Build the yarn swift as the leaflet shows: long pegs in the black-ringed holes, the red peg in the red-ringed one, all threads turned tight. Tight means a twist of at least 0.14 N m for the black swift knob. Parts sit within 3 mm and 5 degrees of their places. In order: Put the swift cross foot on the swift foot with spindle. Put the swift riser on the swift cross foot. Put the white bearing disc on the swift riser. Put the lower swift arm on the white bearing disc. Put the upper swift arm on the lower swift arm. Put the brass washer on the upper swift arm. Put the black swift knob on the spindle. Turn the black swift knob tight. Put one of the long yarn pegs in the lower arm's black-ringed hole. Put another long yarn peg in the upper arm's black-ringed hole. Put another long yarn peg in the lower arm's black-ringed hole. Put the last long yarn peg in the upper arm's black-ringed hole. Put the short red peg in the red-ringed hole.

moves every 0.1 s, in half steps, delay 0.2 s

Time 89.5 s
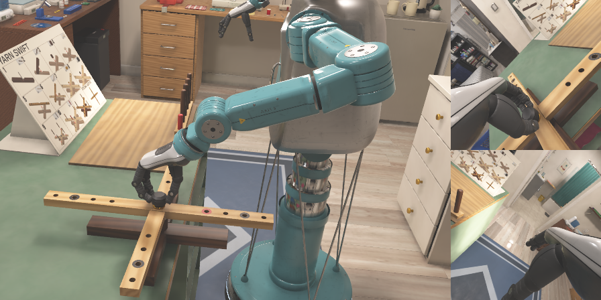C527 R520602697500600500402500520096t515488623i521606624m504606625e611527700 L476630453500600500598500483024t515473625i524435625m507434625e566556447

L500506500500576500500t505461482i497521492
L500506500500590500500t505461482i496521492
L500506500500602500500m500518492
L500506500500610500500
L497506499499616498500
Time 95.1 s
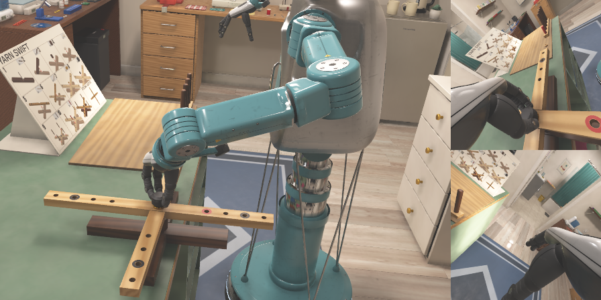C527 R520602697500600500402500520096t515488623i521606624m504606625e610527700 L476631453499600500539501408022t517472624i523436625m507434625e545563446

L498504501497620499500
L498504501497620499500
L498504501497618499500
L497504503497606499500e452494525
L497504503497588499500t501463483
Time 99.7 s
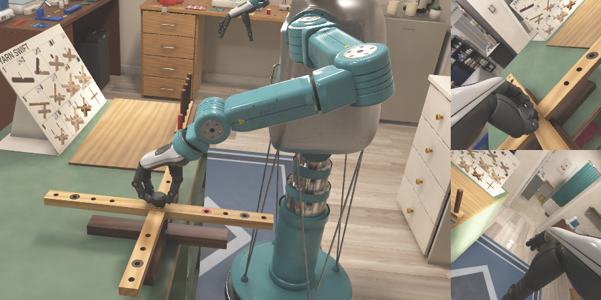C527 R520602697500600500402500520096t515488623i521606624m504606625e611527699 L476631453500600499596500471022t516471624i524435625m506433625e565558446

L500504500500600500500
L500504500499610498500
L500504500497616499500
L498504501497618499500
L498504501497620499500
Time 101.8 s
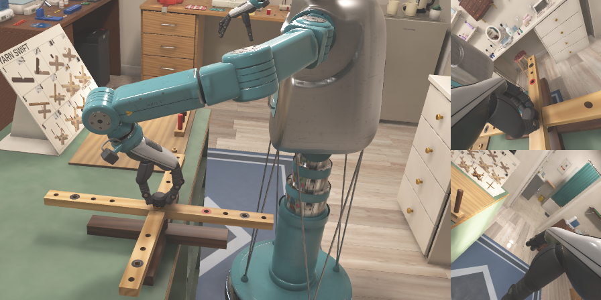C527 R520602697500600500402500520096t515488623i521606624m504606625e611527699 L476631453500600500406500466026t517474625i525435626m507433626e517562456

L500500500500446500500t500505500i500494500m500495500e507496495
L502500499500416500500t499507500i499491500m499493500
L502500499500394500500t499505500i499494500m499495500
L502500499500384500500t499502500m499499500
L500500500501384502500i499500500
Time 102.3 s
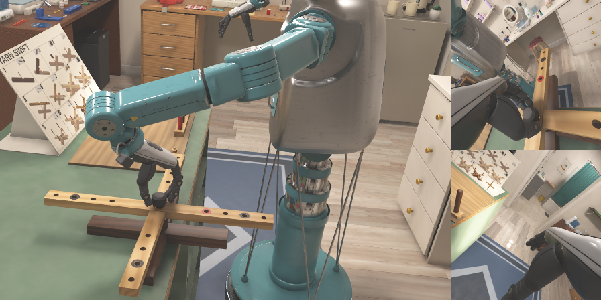C527 R520602697500600500402500520096t515488623i521606624m504606625e611527700 L476631453500600499431499428039t516480624i525427625m507426625e522562453

L500500500501384502500t499499500
L502500499501382502500e616504474
L503500501501382502500
L501500502503384501500e615506490
L501498502501392502500
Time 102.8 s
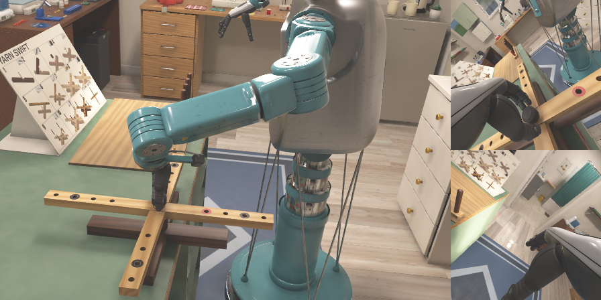C527 R520602697500600500402500520096t515488623i521606624m504606625e611527699 L476631453500600499530499405040t515481624i524426625m507427625e548563446

L501498502501400502500
L500498500499412503500
L498498501499424503500e531466504
L499498503501446504500
hold
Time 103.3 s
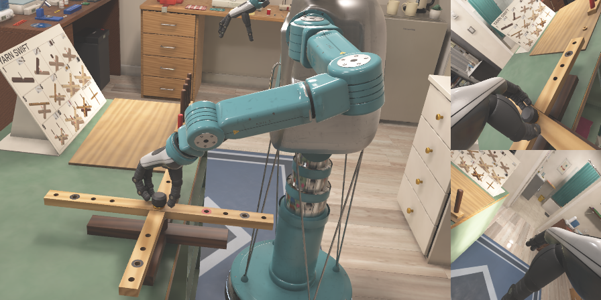C527 R520602697500600500402500520096t515488623i521606624m504606625e611527700 L476631453501600499594499465039t515480624i524426625m507427625e565557446

hold
L500500500500500500500
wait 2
Lt500497500i500503500m500503500
L500500500501500497500t500495500i500505500m500505500
Lt500495500i500505500m500505500
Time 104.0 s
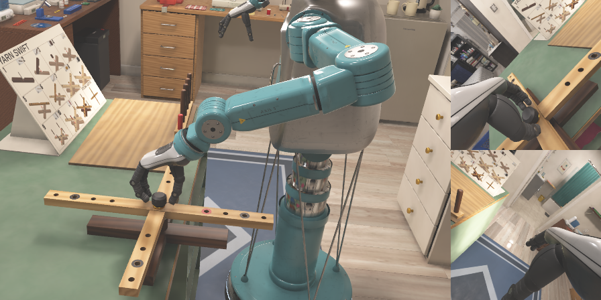C527 R520602697500600500402500520096t515488623i521606624m504606625e611527699 L476631453499600500598500482039t515480624i524426625m507427625e566556447

Lt500495500i500505500m500505500
Lt500496500i500505500m500505500
Lt500499500i500505500m500499500
Lt500501500i500505500m500499500
L501502502500504500500t501492498i499503499m500505498
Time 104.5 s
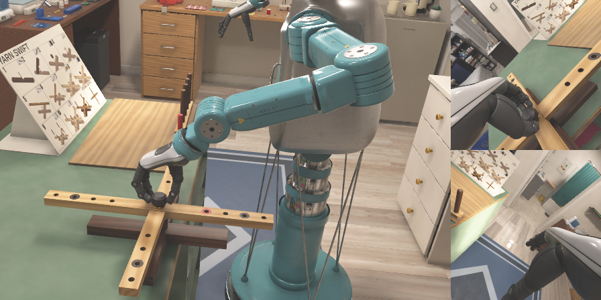C527 R520602697500600500402500520096t515488623i521606624m504606625e611527699 L476631453500600500598500482027t515475625i524433625m507432626e566556447

L500504500500526500500t502477493i498509497m499512496
L502504499500550500500t502474492i498510496m499513495
L502504499500574500500t502474491i499512496m499513495
L500504500500588500500t502472490i499514496m500514495
L499504498500600500500t502469488i498516495m500516494
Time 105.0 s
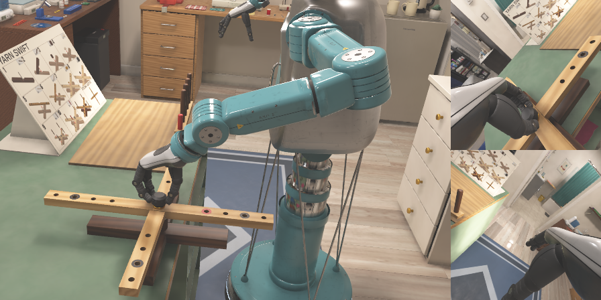C527 R520602697500600500402500520096t515488623i521606624m504606625e611527699 L476631453500600500591500458023t516472624i523435625m506433625e563560446

L499504498500610500500t503465485i497517494m499518493
L500504500499616498500t503463483i497517493m499518492
L500504500499618498500
L498504501499618498500
L498504501499618498500
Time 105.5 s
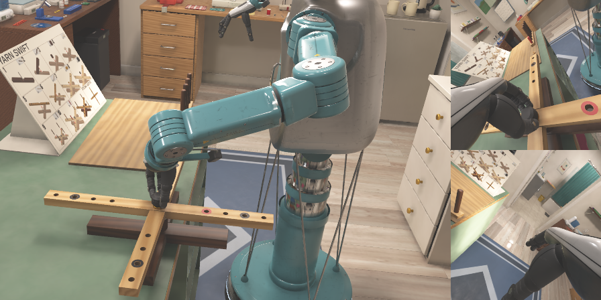C527 R520602697500600500402500520096t515488623i521606624m504606625e610527699 L476631453500600500518500402022t516472624i523436625m506434625e538563447

L498504501497620499500e405496537
L499504503497620499500
L499504503497608499500
L499504503497586499500t501464484
L498504501497558499500
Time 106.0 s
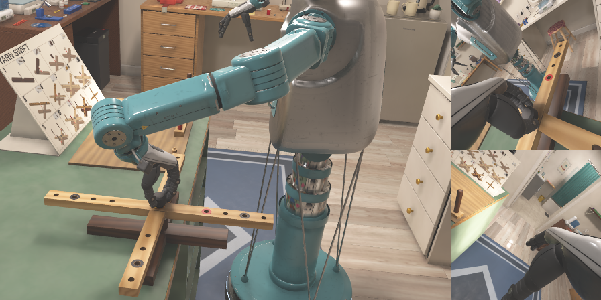C527 R520602697500600500402500520096t515488623i521606624m504606625e610527700 L476631453500600501423500436022t517472624i524436625m506434625e518562455

L500504500499528498500
hold
hold
L501500502498500501500t499472489i498513496m499513495
L501498502t499490498i499505499m500505499
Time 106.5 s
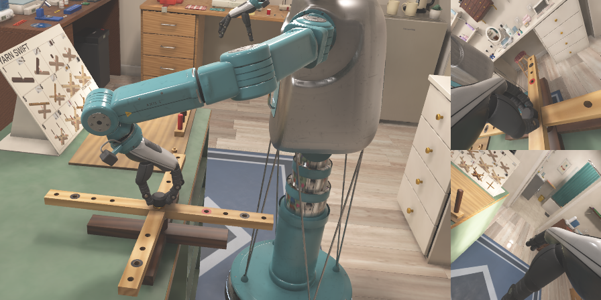C527 R520602697500600500402500520096t515488623i521606624m504606625e611527700 L476631453501600501406501466022t517472624i524436625m506434625e516562457

Lt500501500i500499500m500499500
L500498500498496501500t500501500i500499500
L500500500498474501500t500501500i500498500m500498500
L500500500500446500500t500501500i500498500m500498500
L502500499500416500500t500506500i500495500m500495500
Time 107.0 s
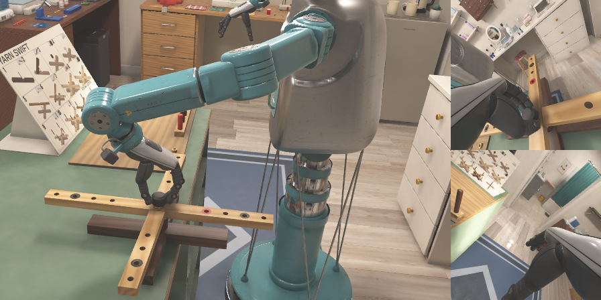C527 R520602697500600500402500520096t515488623i521606624m504606625e611527700 L476631453500600500409500460027t517475624i524433625m506432625e516562456

L502500499500394500500t499507500i500492500m500494500
L501500497500384500500t498505500m500496500
L502500499500382500500t498501500i500498500
L502500499500382500500
Re500500500 L502500499500382500500e613504471
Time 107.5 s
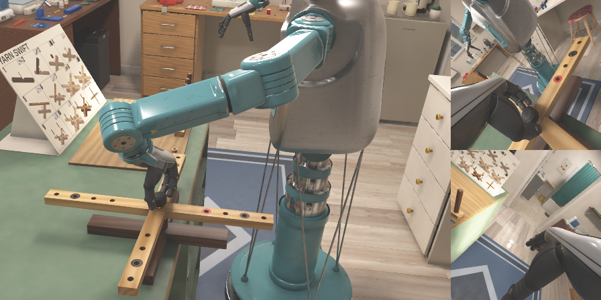C527 R520602697500600500402500520096t515488623i521606624m504606625e611527700 L476631453500600500477500403040t516481624i524425625m506426625e530563450

L500500500500382500500
L499500504501382502500
L501500502501390502500
L501498502501400502500e579486502
L500500500499412503500
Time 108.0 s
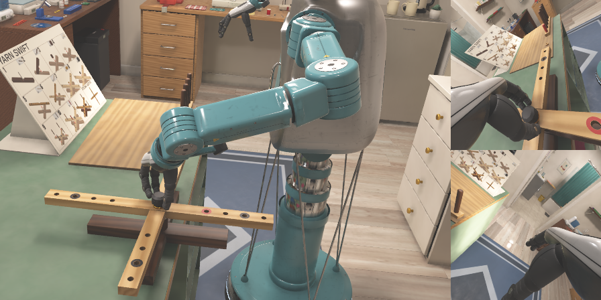C527 R520602697500600500402500520096t515488623i521606624m504606625e611527700 L476631453501600500573499432039t515480624i524426625m506426625e558562446

L500498500499424503500
L501498502501446502500
L499498504
hold
L500500500500498500500
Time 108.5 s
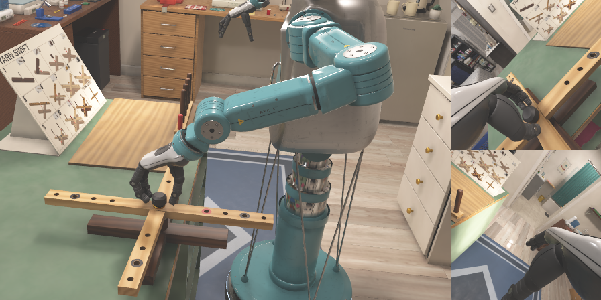C527 R520602697500600500402500520096t515488623i521606624m504606625e610527700 L476631453500600500598500482039t515480624i524426625m506426625e566555446

L500500500
hold
hold
L500502500t500496500i500502500m500503500
Lt500494500i500504500m500505500
Li500504500m500505500
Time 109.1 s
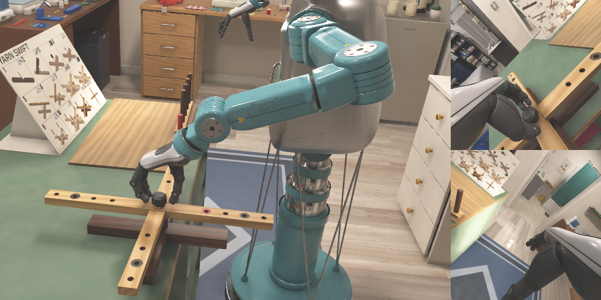C527 R520602697500600500402500520096t515488623i521606624m504606625e610527700 L476631453500600500599500483038t515480624i524427625m506427625e566555446

Lt500495500i500504500m500505500
Lt500496500i500504500m500505500
Lt500501500i500504500m500501500
Li500504500m500500499
L500502500500506500500t500498499i499500500m500502499
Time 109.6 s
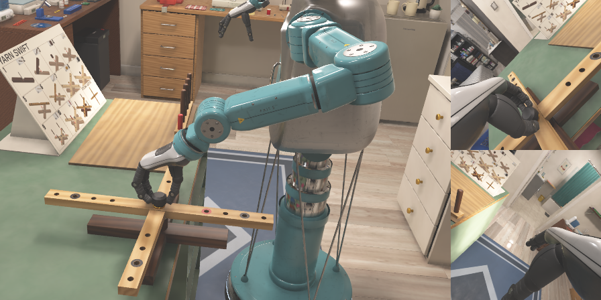C527 R520602697500600500402500520096t515488623i521606624m504606625e611527700 L476631453500600500599500483027t515474625i524433625m506432626e566555446

L500502500500526500500t501482495i499506498m500509497
L502504499500552500500t502471491i498512496m499514495
L500504500500574500500t502472491i499514496m499514495
L500504500500588500500t502472489m499515494
L500504500502600499500t502468487i498516495m500517493
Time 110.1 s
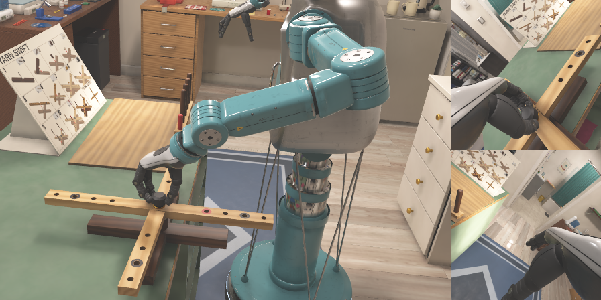C527 R520602697500600500402500520096t515488623i521606624m504606625e610527700 L476631453500600500588500452023t516472624i523434625m506433625e563560446

L500504500500610500500t503465485i497517494m500518492
L500504500500616500500t503464484i497518494m499519492
L500504500499618498500
L498504501499618498500
L498504501497620499500
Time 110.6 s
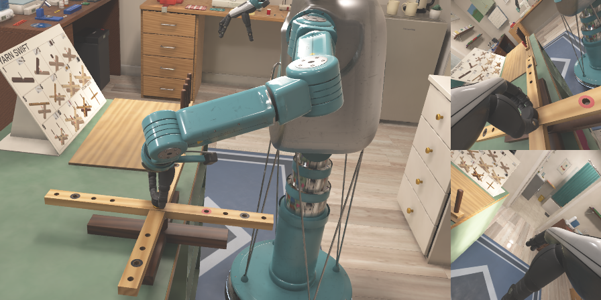C527 R520602697500600500402500520096t515488623i521606624m504606625e610527700 L476631453499600501509501400022t517471624i523435625m505434625e538562447

L498504501497620499500
L498504501497618499500e427496534
L498504501497606499500t500464483i498518493m501518492
L500504500497588499500
L500504500499558498500
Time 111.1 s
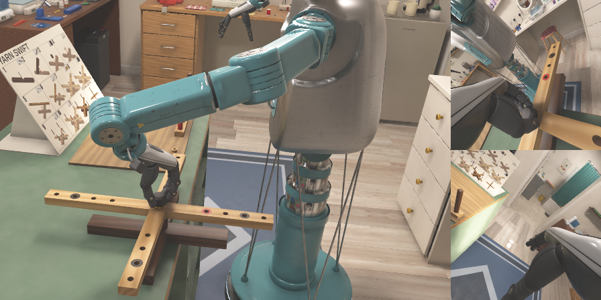C527 R520602697500600500402500520096t515488623i521606624m504606625e610527699 L476631453499600501418500442022t518471624i523435625m504435625e518562455

L500504500499528498500
hold
hold
L500500500t499471489i498513495m500514494
L500498500t499490498i499504499m500505499
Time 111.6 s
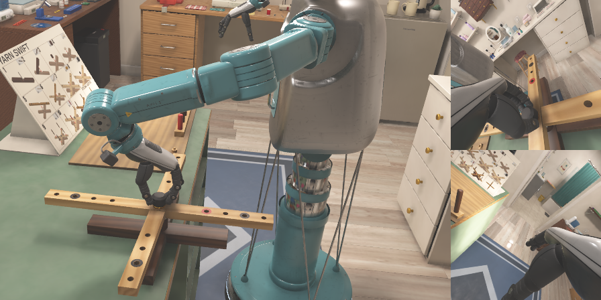C527 R520602697500600500402500520096t515488623i521606624m504606625e611527699 L476631453500600501406501466022t517472624i524435625m505434625e516562456

Lt500501500i500499500m500499500
L501498502498494501500t500501500i500499500
L500500500498474501500t500501500i500499500m500498500
L500500500500448500500t500501500i500498500m500498500
L500500500500416500500t500506500i500494500m500495500
L502500499500394500500t499507500i500492500m500494500
L502500499500384500500t499505500m501496500
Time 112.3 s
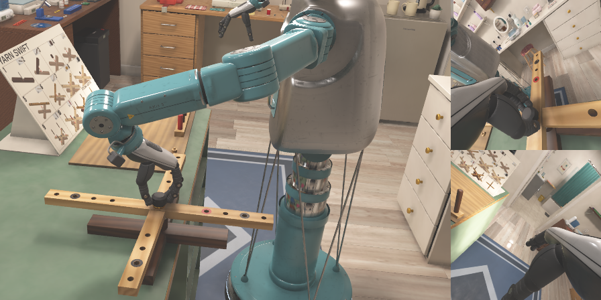C527 R520602697500600500402500520096t515488623i521606624m504606625e611527699 L476631453500600500418500442029t517475624i524432625m505431625e519562455

L502500499500382500500t499502500i500498500
L502500499500382500500t499500500i500501500
Re498500501 L502500499500382500500e613504471
L503500501501382502500
L501500504501384502500
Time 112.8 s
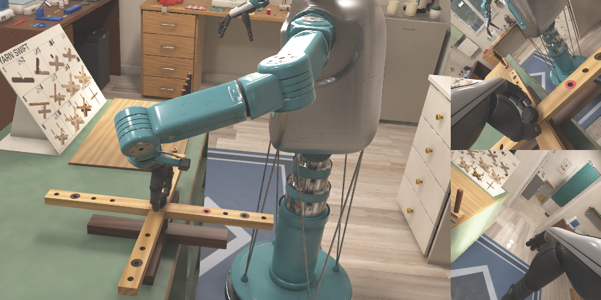C527 R520602697500600500402500520096t515488623i521606624m504606625e611527699 L476631453501600499509499400040t515481624i524426625m506426625e541563447

L501498502501392502500
L500498500501402502500
L500500500501412502500
L501500502501424502500e531468504
L499498503501446502500
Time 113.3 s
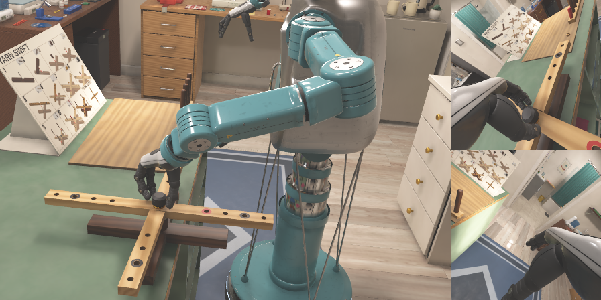C527 R520602697500600500402500520096t515488623i521606624m504606625e610527699 L476631453501600500588499452040t515481624i524426625m506426625e563559446

hold
L499500503501494502500
hold
L500500500500500500500
Lt500497500i500502500m500503500
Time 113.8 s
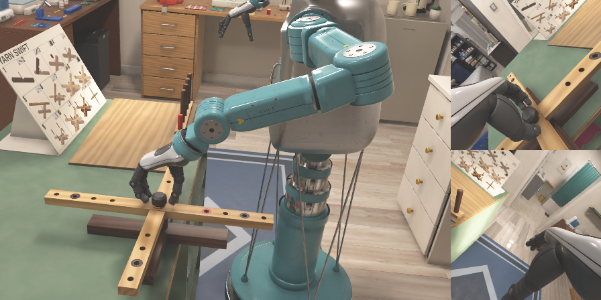C527 R520602697500600500402500520096t515488623i521606624m504606625e611527699 L476631454500600500598500482040t515481624i524426625m506426625e565556446

L502500499t500495500i500504500m500505500
Lt500495500i500504500m500505500
Lt500495500i500504500m500505500
Lt500496500i500504500m500505500
Lt500496500i500504500m500500499
Lt500501500i500504501
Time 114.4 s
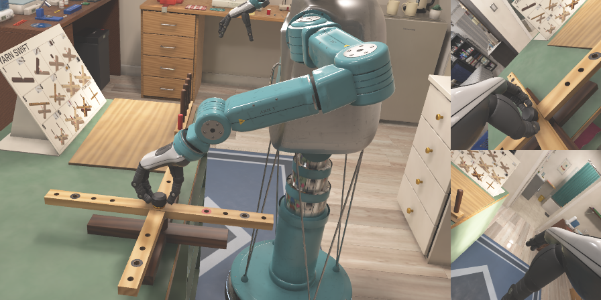C527 R520602697500600500402500520096t515488623i521606624m504606625e611527699 L476631453500600500598500482029t515475625i524431625m506432626e566555447

Li500504500m500499499
L500500500499504498500t501486496i499506498m500509498
L502502499499526498500t502473491i498511496m499514496
L501504497500552500500t501480494i499507497m499510497
L501504497500574500500t501479493i499509497m500510496
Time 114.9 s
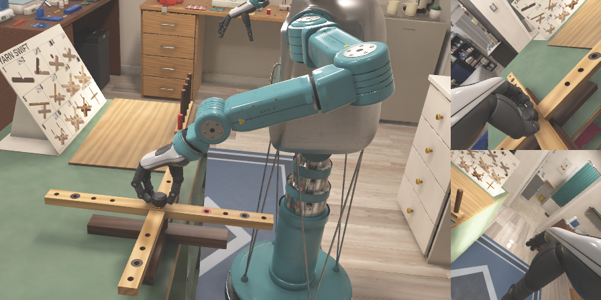C527 R520602697500600500402500520096t515488623i521606624m504606625e611527699 L476631453501600500598499479025t516473624i524435625m507433625e565556446

L500504500500588500500t501476492i498512497m500512496
L500504500500598500500t501472490i498514496m500514495
L500504500500610500500t502469488i498515495m499516494
L499504498499616498500t502465485i498517494m499517493
L499504498499618498500t502463483m499518492
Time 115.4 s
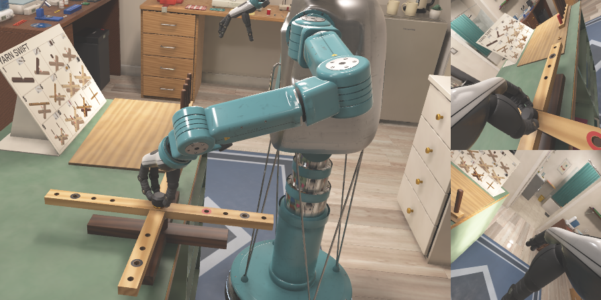C527 R520602697500600500402500520096t515488623i521606624m504606625e610527699 L476631453500600500557500418023t516472624i524435625m506434625e550563446

L500504500499618498500i497517494
L500504500499620498500t502464484
L498504501497620499500e407498537
L498504501497618499500
L498504501497606499500
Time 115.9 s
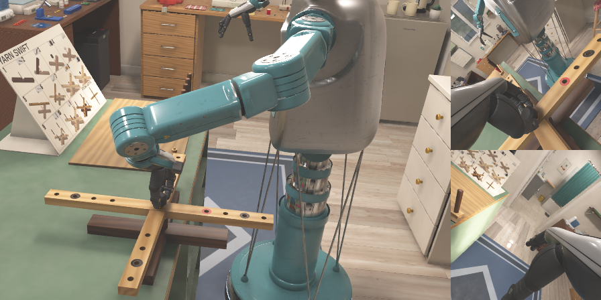C527 R520602697500600500402500520096t515488623i521606624m504606625e610527699 L476631453499600501455500410022t517471624i524435625m505434624e523563453

L499504503497588497500
L499504503497558499500
L501504502499528498500
hold
hold
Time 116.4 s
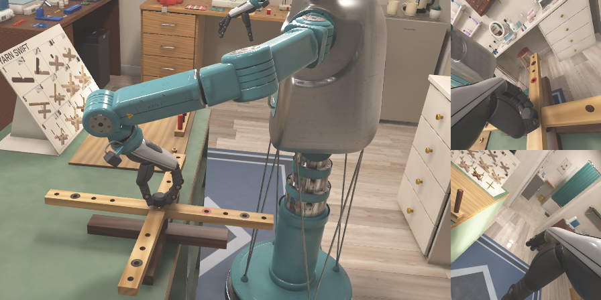C527 R520602697500600500402500520096t515488623i521606624m504606625e610527700 L476631453500600501406500465022t517471624i524435625m505434624e516562456

L501500502t500472489i498513496m500513495
L501498502t499490498i499504499m500505499
Lt500501500i500499500m500499500
L500498500498494501500t500501500i500499500
L500500500498472501500t500501500i500498500m500498500
L500500500498446501500t500501500i500498500m500498500
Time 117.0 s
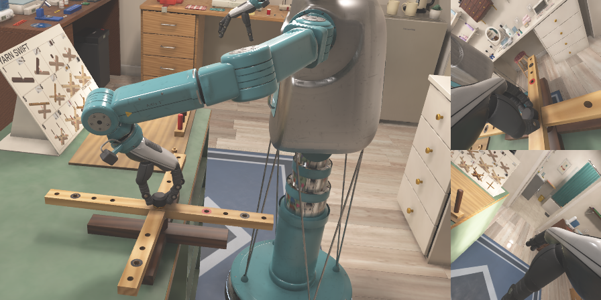C527 R520602697500600500402500520096t515488623i521606624m504606625e610527700 L476631453500600500406500465026t517474624i524433625m505432625e516562456

L502500499500418500500t500506500i500495500m500495500
L502500499500394500500t499507500i500493500m501494500
L502500499500384500500t499505500m501496500
L502500499500382500500t499502500i500498500
L502500499500382500500t499500500e601496467
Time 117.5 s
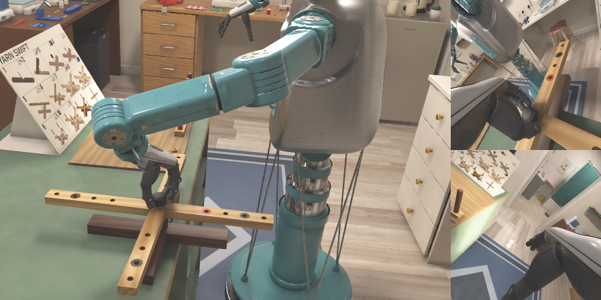C527 R520602697500600500402500520096t515488623i521606624m504606625e610527700 L476631453500600500457500410040t516480625i524426625m506426625e525563452

Re502502499 L500498500500382500500e615504471
L501498502501382502500
L501500504501384502500
L503502501501390502500
L500500500499400503500
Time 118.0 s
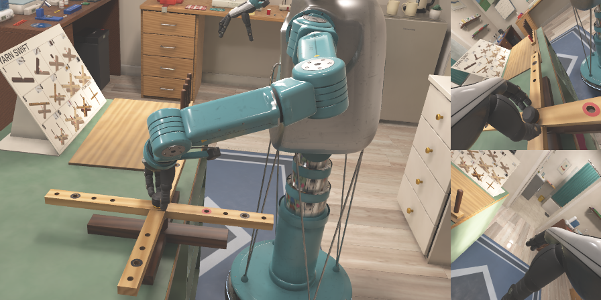C527 R520602697500600500402500520096t515488623i521606624m504606625e611527700 L476631453501600499558499419040t515481625i524426625m506426625e553563446

L500500500499412503500e554472504
L499498503501424502500
L499498503501446502500
L499498503501474502500
hold
